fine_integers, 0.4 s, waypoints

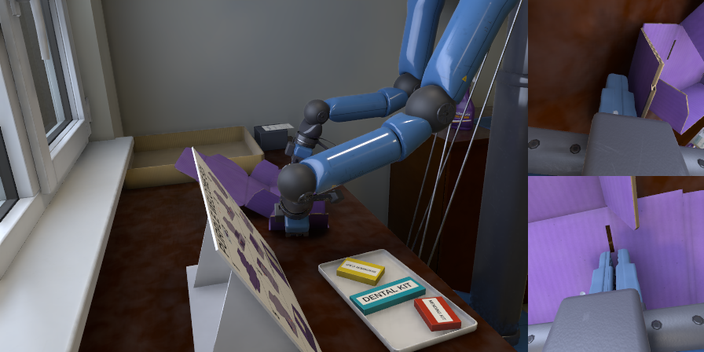R 504 -102 19, 37 -2 -93, -5 -100 0, 7. L 519 225 20, -3 -63 -78, -4 -78 63, 0. Base. Camera 596 1161 503, -1 -94 -34, -100 3 -5
50355,-10201,1916,30731,-838,5966,696,51920,22544,2035,24602,-590,-160,0,0,0,0

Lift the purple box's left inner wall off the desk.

50277,-10188,1085,30721,-848,5904,729,51915,21514,3900,24634,-598,-162,0,-3,-11,-6
